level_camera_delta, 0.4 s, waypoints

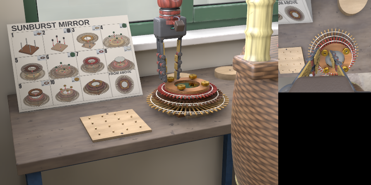R 87 362 1196, 0 100 0, 95 0 31, 34. Camera 474, -1 33 94, 100 3 0

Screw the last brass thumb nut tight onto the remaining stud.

R500500500500396500500
